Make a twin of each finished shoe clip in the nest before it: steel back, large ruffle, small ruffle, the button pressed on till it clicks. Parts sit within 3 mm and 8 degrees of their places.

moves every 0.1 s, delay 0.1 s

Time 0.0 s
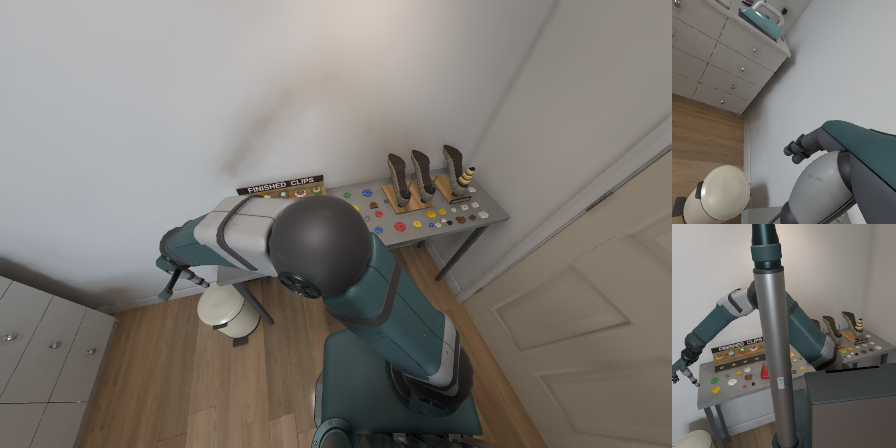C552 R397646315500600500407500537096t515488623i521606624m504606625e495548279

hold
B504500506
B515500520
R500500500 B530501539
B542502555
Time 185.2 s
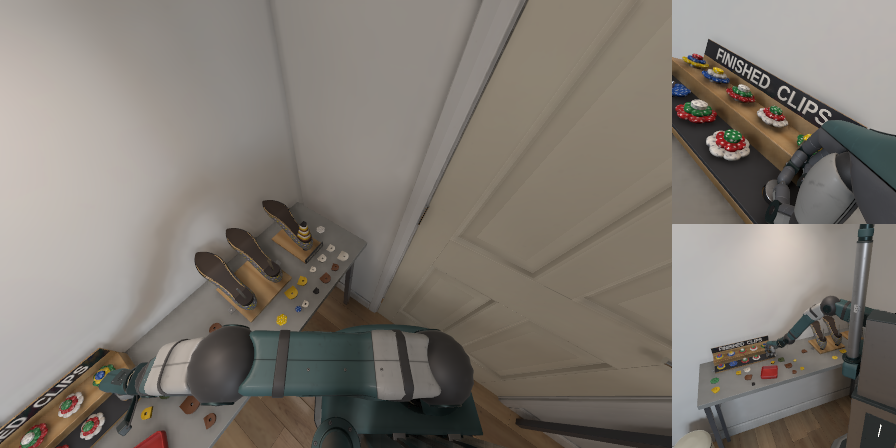C552 R352697251468592476408475530000t517537606i519553608m506543568e460596259

Rt500498500i500502500
Rt500495501i499504499
Rt500493501i499509499m500500501
Rt500495500m500500502
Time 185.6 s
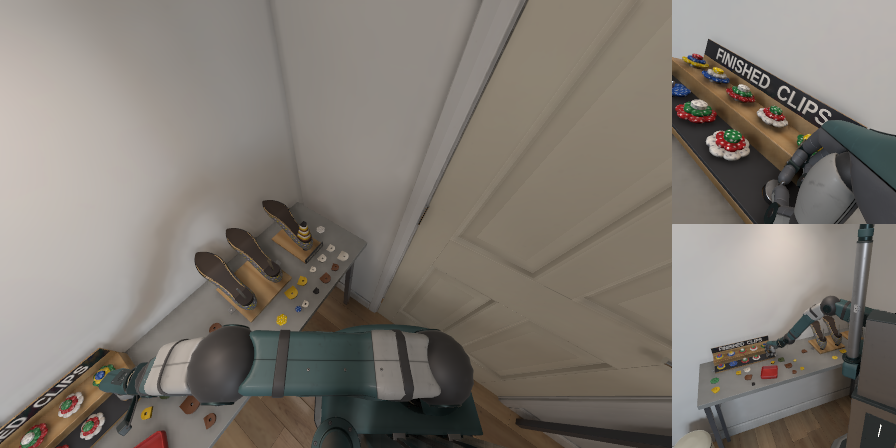C552 R352697251468592476408475530001t517534607i519555608m506544568e460596259

Rt500500499m500500504
R500500500t500502499m500500505
Ri499503501m500500502
Ri499504501m500500502
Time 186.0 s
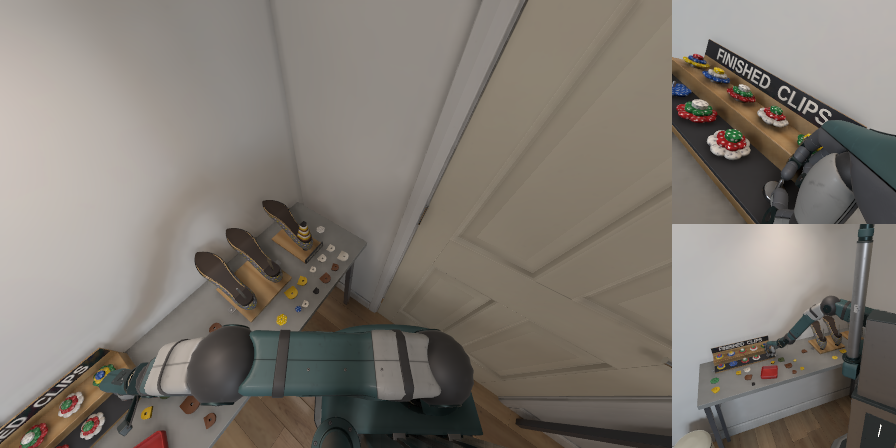C552 R352697251467592476408475530004t517532606i518560607m506543573e460596259

R499499500i499504502
R499497500
R500492501
R501487502
R501485502i500501500
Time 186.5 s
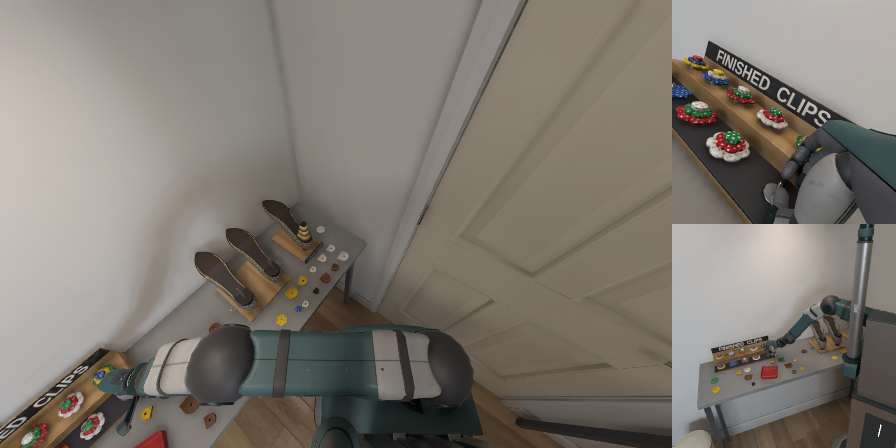C552 R352695252467592476408475530006t517532606i518563608m507543574e461593259

R502485502i500499499
R502490502i500498499
hold
R500499500
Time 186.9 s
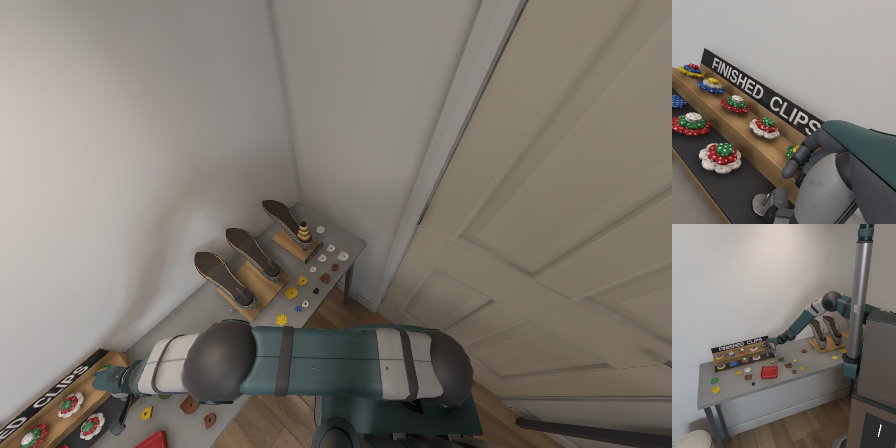C552 R353690252467592477408475530006t517532606i518563608m507543574e462590260

R500500499
hold
hold
R502494502t500494500i499506500
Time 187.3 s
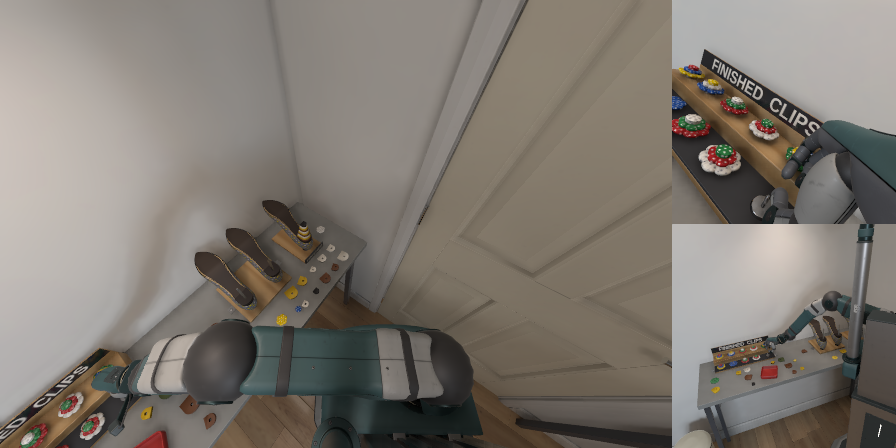C552 R353690252468592477408475530005t517532606i518562608m507543574e462590260

R504486503501500499500t498487502i498514500
R511477508503499498500
R518472513505499497500t499490502
R527470520506498495500t500496499
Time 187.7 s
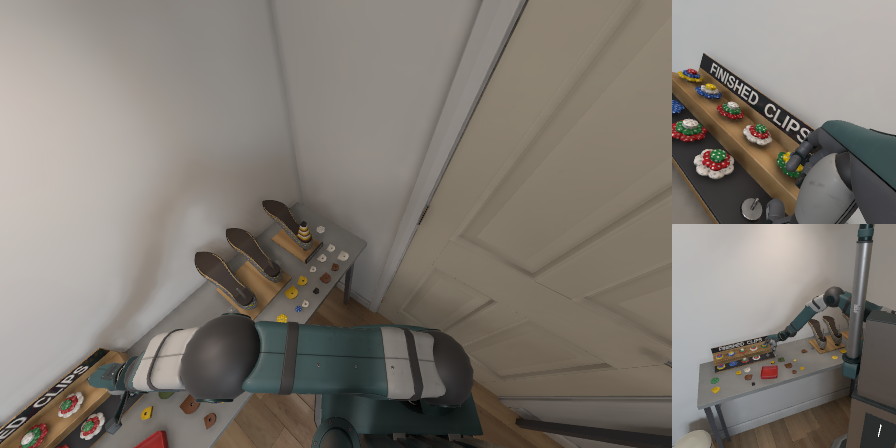C552 R357682255470593480407476528024t516520608i516575608m507543574e465581261

R533471524508497494500
R537472526509497493500
R538472528509497493500
R538473528509497493500
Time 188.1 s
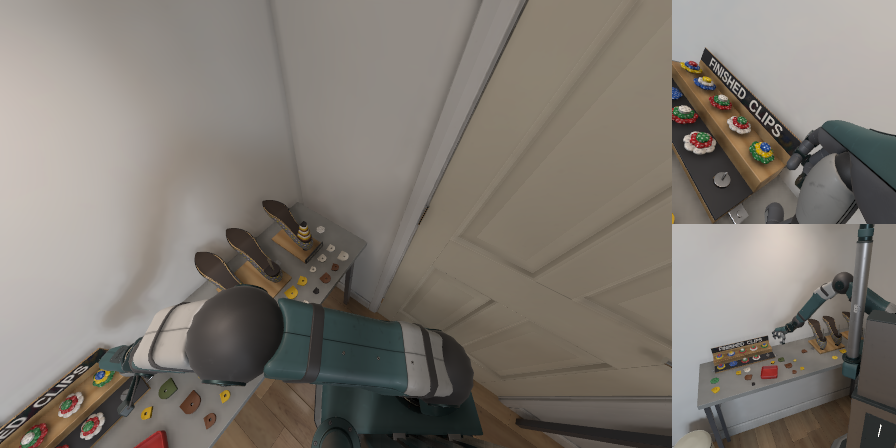C552 R372670266478597490404481522026t516518607i516576608m507543574e475564265

R538474528509497493500
R538474528508497493500
R538474528508497494500
R538474528508497494500
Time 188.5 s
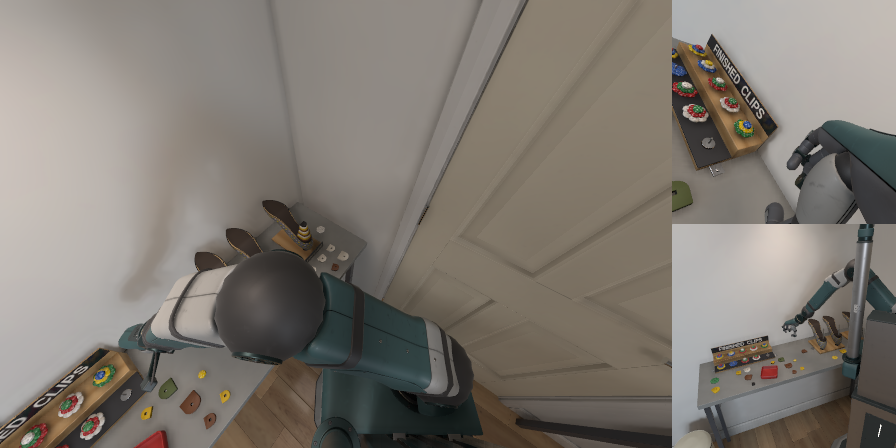C552 R387660278486599500402487516026t516518607i516576608m507543574e488552268

R538475528508497494500
R535477527507497494500
R530480524506498495500
R522485518504499496500
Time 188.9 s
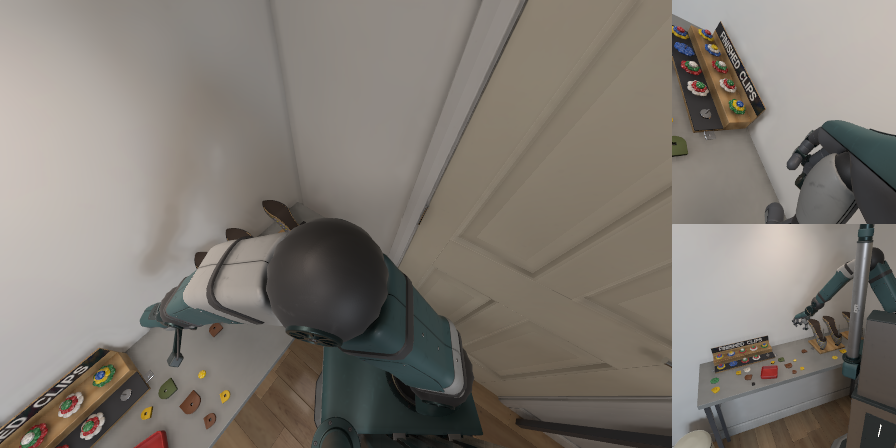C552 R402650288493599509401492511026t516518607i516576608m507543574e500543269

R515490512503499497500
R508495507
hold
hold
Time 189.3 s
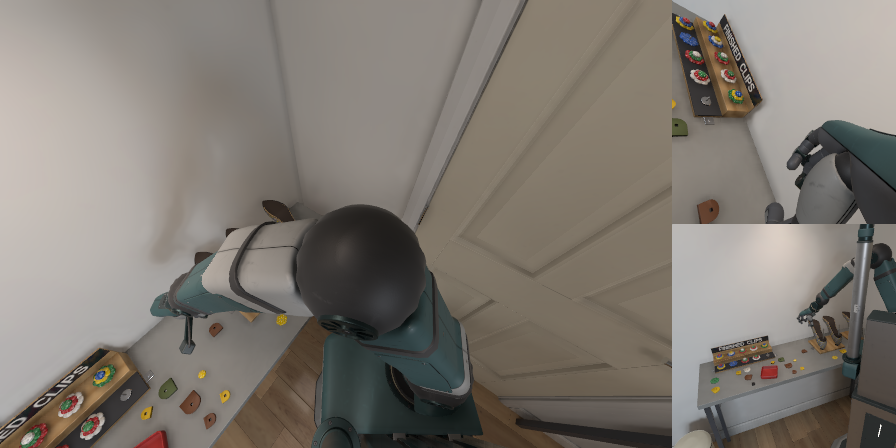C552 R406648291496599512401494510026t516518607i516576608m507543574e504541270

hold
B500500498
B501500491
B502500479
R500500501 B504500466
